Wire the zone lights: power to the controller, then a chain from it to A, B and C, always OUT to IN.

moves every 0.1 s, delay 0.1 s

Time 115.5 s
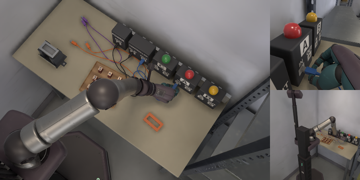C573 R548851361546579541581482444004t514533624i516560625m507544568r490541560l479540555e477739321

hold
hold
R500500501t501506499i501494498
R500500502t502512497i502488496m500500499r500501499l500500499
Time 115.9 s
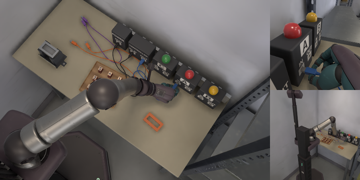C573 R548851361546579541581482444004t514533624i516560625m507544568r490541560l479540555e477739321

R500501504t502519494i503481493m500500498r500501498l500501498
R500501506m500500497r500501497
R501500508t503522491i504477490m500500497l500501498
R501500510t504525489i505473487r499501498
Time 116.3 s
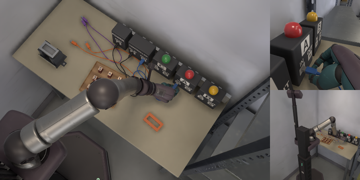C573 R548852362546579541581482444002t513536624i516560625m507544565r490542558l479541553e477740322

R501499510t505529487i506469484m500501498r499501498l500501498
R501499511t506531484i505465480
R501499510t508534482i508462477
Rt509536480i509460475
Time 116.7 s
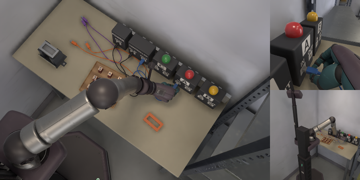C573 R548852362546579541580482443000t512537623i516560625m507545563r490543556l478542551e476741322

hold
hold
Rt509536480i509460477
hold
R501498510
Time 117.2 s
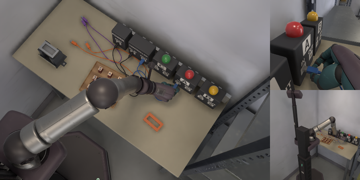C573 R548852362546579540580482443000t512539622i515562625m507545563r490543556l478542551e476741323

R500498511
R501498512
R501497514
R501498516
R502498518
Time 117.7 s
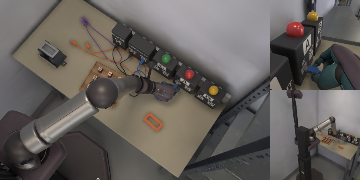C573 R548852363546579540580482443000t511540622i515563625m507545563r490543556l478542551e476741323

R502498518
R503498518t511532481
R502498517
hold
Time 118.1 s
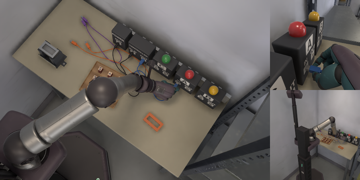C573 R548852364546579540580482442000t508543620i515566626m507545563r490543556l478542551e476741324

hold
Rt513529483i510454475
R502498513
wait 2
R501497514
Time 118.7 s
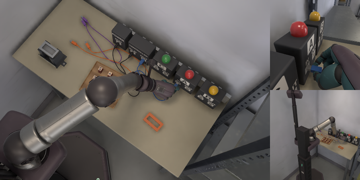C573 R548852365547579540580482442000t507545620i515567626m507545563r490543556l478542551e476742324

R501497515
R501497517
R501497517
R499498513
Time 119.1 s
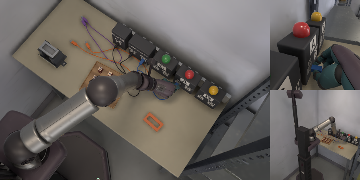C573 R549852367546579540580482442000t509547619i514570626m507545563r490543556l478542551e476742325

Rt511525485
R499497512
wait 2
R498498513
R498499514
R498499516
R498499517
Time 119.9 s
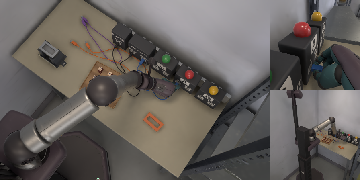C573 R549852367547579540579482442000t509548618i514571626m507545563r490543556l478542551e475742325

hold
hold
hold
hold
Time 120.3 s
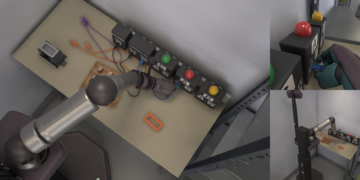C573 R549852368547579540579482442000t509550618i514572626m507545563r490543556l478542551e475742326

R499498509t510519489i510451477
R500498504t509513494i508457483e503500495
R501498499t508507498i506463488
R501499495t506504499i504473494
R500499497t501504499i500492499
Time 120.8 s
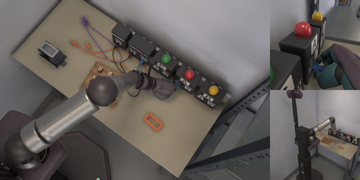C573 R549852367547579540580482442000t509548619i515571626m507545563r490543556l478542551e476742324

Rt498504497i498505499
R499499500t499504497
Rt500503498
hold
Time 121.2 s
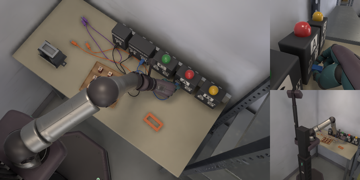C573 R549852367546579541581482444000t508546619i514574626m507545563r490543556l478542551e476742323

Rt507490505i502494499m499498511r500497510l501497509
Rt507494503i502489498m499498509r500498508l501497507
Rt506500501i502486497m500500504r500499503l500499503
Rm500500497r500500497l500500498
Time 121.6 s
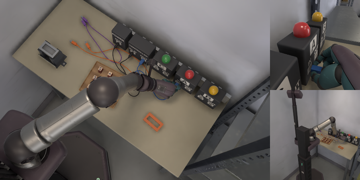C573 R549852366546579541581482444001t513540622i515570625m506543571r490540563l479539557e476741323

Rr500500497
Ri501493499m500500497r500501497l501501498
Rm500500497r500501497l501501498
R499499500t501503500i501494499m500500497l501501498
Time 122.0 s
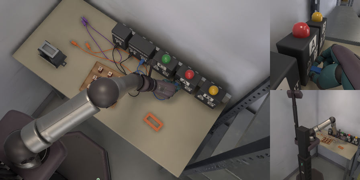C573 R549852366546579541581482444000t515541622i516567625m506543567r490541560l479540555e477741323

Rt500501500i500495499m500500497r500501497l500501498
R499499498t500499500i500497499m500501499r500501498
R499499496t500498501i500499500m500501501r500501500
R498500494t500497501m500501503r500500502l500499502
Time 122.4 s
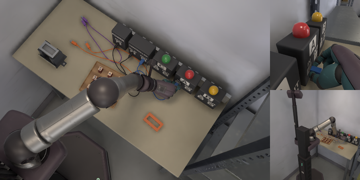C573 R549852366546579541581482444001t515540623i515568625m506544564r490542557l478541552e477741323

R498499492t500497501i500501500m500500503r500499503
R499499491t500499501i500499500m500500504r500499504l501499503
R500499491t500491501i499497500l500499502
R500499492l501498503
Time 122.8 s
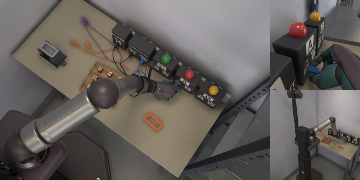C573 R549852364546579541581482444004t515537624i515568625m506544568r490541561l479540555e477741322

R499499493m500500502r500500502l501498503
Ri500499500m500500502r500500502
Ri500499500m500500502r500500502l500500502
Rm500500502r500500502
